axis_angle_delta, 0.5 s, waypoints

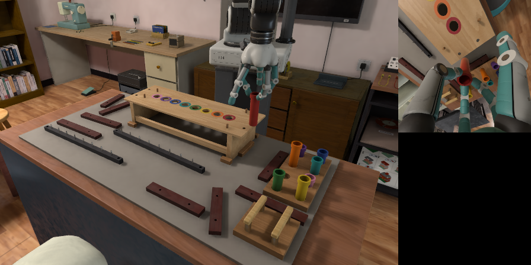R 549 177 246, 0 0 -100, 23 97 0, 25, tips 0 -20 146, 92 -30 144, 12 17 146, -12 17 146, -92 -30 144. Base. Camera 1354 310 571, -81 -32 -50, -36 93 0

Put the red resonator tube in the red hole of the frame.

position: -5.6 -8.9 0.0; rotation: -0.65 0.76 -0.04 0.5; gripper: 1.1; thumb: 0.0 2.4 -1.5; index: 0.0 0.0 0.0; middle: -1.2 -1.8 -1.2; ring: 1.2 -1.8 -1.3; little: 0.0 0.0 0.0
